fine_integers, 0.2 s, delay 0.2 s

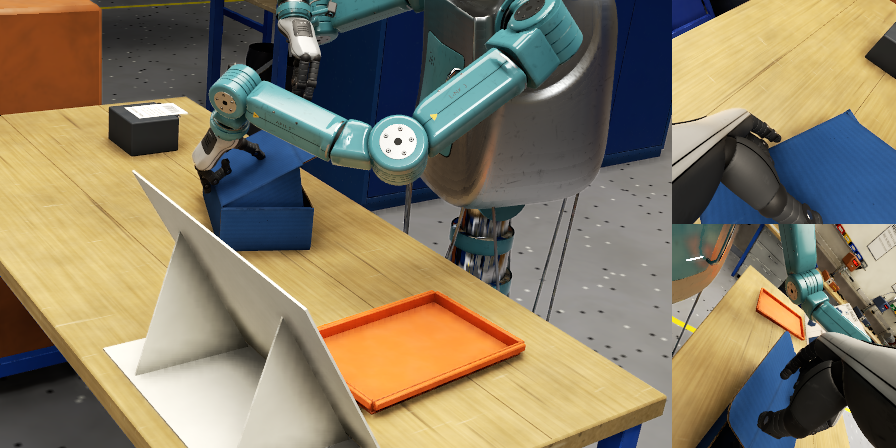R 380 -49 224, 5 4 -100, -4 100 3, 32, tips 15 15 124, 15 79 125, 6 43 74. L 511 29 104, -56 -49 -66, -80 10 60, 68, tips 16 9 123, 15 -106 124, 7 -43 74. Base. Camera 794 1722 765, -25 -88 -40, -97 23 9
38023,-4885,22385,-586,30895,551,3160,1523,1453,12412,1536,7897,12534,635,4329,7440,51096,2947,10423,16854,-15634,-1061,6811,1607,875,12276,1493,-10552,12372,654,-4319,7368,0,0,0

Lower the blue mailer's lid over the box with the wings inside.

37644,-367,22406,-4,31927,303,3097,1528,1475,12410,1550,7911,12546,637,4347,7367,51071,2918,10339,16869,-15660,-1015,6612,1478,668,12356,1497,-10565,12390,652,-4320,7379,3,2,-2
